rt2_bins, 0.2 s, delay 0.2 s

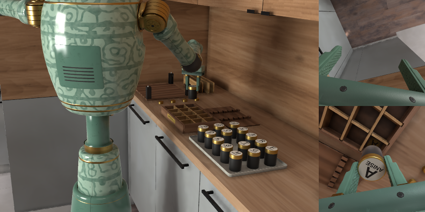R 507 -340 142, -1 -1 -100, 26 97 -1, 47. L 426 369 364, 0 0 -100, 0 100 0, 110. Base. Camera -1503 -577 674, 93 19 -30, 21 -98 1

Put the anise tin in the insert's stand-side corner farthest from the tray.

0 129 130 120 128 128 128 161 128 128 128 128 128 128 0 128 128 128
